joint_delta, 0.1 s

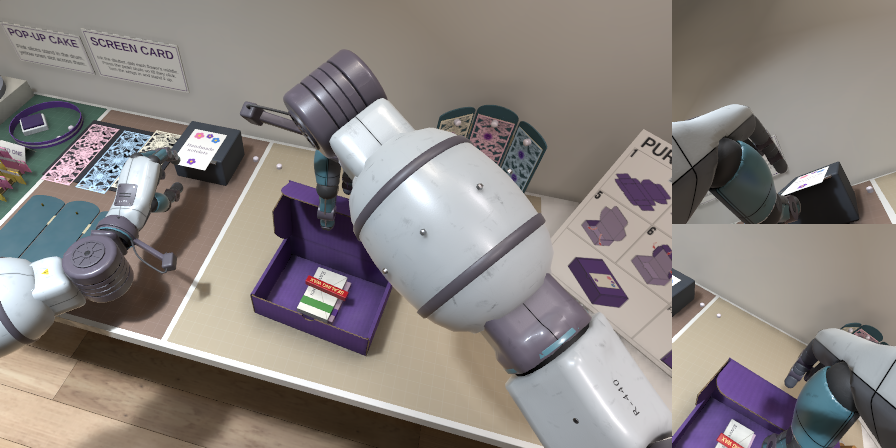R joints 75 49 -56 112 48 -90 58, 702 -217 222, -15 1 -99, 98 -12 -15, 44, tips 22 13 153, 21 103 155, 9 54 92. L joints 40 32 -50 103 -53 -57 96, 784 133 101, 82 4 -57, -56 -20 -81, 19, tips 22 -31 153, 23 -85 154, 9 -54 93. Torso joints 513. Base. Camera 236 -320 745, 62 14 -77, 26 -97 3

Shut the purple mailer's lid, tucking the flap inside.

R489504500506508498504499t500501500i500500500m500500500 Lt500499500i500499500m500500500
